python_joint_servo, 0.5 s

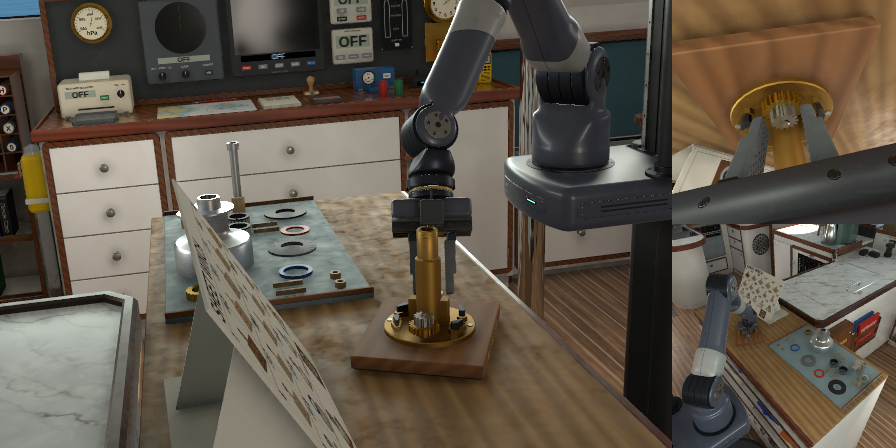R joints -40 53 83 42 25 110, 466 421 924, 14 48 -87, -96 27 0, 34. Torso joints 581. Base. Camera 784 1475 1368, -17 -94 -30, -98 19 -6
arm.servo_j([-0.695, 0.925, 1.440, 0.736, 0.431, 1.917])
arm.gripper.move(0.034)
torso.move(0.581)
base.move(0.000, 0.000, 0.000)

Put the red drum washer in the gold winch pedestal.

arm.servo_j([-0.482, 0.795, 1.554, 0.778, 0.568, 1.659])
arm.gripper.move(0.038)
